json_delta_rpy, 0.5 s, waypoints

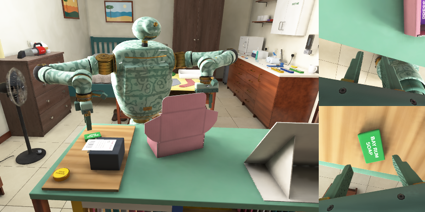R 405 -368 892, 1 0 -100, 100 9 1, 74. L 483 218 938, 14 1 -99, -34 -94 -5, 32. Base. Camera 1306 -354 1325, -87 33 -37, 35 94 1

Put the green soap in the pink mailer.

{"right": {"position": {"x": 3.6, "y": 13.2, "z": -62.7}, "rotation": {"roll": -0.1, "pitch": 0.1, "yaw": -0.1}}, "left": {"position": {"x": -0.2, "y": 0.2, "z": 0.0}}, "base": {"forward": 0.0, "left": -0.2, "turn_left": 0.0}}
